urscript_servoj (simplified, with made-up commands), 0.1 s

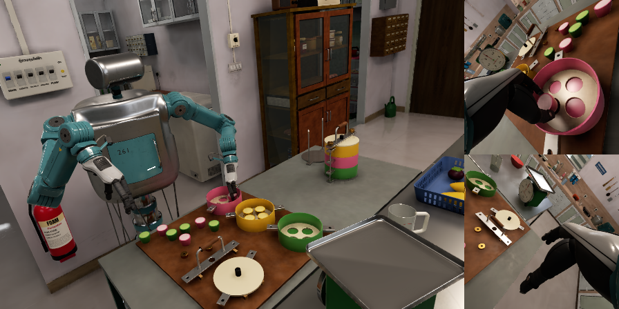R joints 66 19 -29 100 40 -104 20, 561 -141 301, 0 0 -100, 94 35 0, 96, tips 15 -12 123, 21 106 124, 4 106 125. L joints -16 56 1 128 46 -56 7, 364 314 54, 0 0 -100, -91 41 0, 23, tips 15 -19 125, 15 -70 126, 7 -45 63. Torso joints 325. Base. Camera 1383 -194 714, -82 43 -38, 50 86 -11
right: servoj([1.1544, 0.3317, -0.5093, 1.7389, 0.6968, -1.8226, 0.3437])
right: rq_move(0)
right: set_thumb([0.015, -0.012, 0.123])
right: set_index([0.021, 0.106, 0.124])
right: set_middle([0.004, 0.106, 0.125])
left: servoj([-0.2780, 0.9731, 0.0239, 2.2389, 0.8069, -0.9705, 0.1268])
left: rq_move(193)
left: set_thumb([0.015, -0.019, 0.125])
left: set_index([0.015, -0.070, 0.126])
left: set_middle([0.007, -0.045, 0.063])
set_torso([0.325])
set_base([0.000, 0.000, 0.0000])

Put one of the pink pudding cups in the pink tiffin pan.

left: servoj([-0.2777, 0.9564, 0.0015, 2.2159, 0.7875, -0.9481, 0.1126])
left: rq_move(234)
left: set_thumb([0.016, -0.031, 0.123])
left: set_index([0.017, -0.059, 0.124])
